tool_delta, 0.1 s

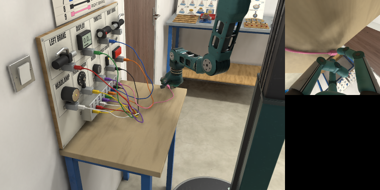R 150 672 1278, -15 76 63, -19 -65 74, 35, tips 0 30 106, 20 12 152, -20 12 152. Base. Camera 1511, 0 50 87, 100 0 0

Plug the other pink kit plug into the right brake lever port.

R501495504500500500500t500500499i500500500m500501499 B500500500
